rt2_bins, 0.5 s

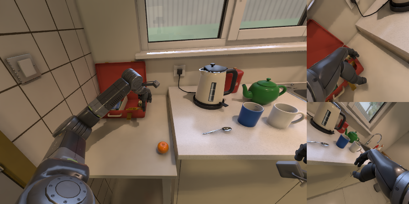R 486 -81 1023, 42 5 -91, 90 10 42, 20, tips 15 29 124, 23 64 125, 6 65 125, -10 40 66, -21 39 60. L 506 516 959, -2 -1 -100, -89 -46 2, 78, tips 15 0 125, 24 -93 126, 6 -93 125, -10 -40 66, -21 -39 60. Base. Head 43 28. Camera 104 64 1352, 60 59 -53, 67 -74 -6

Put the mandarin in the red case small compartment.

0 128 128 128 128 128 128 201 128 128 128 128 128 128 128 128 128 128 128 128 128 128 128 101 78 125 125 132 114 48 128 128 128 128 128 128 128 128 128 128 128 128 128 128 128 128 128 128 128 128
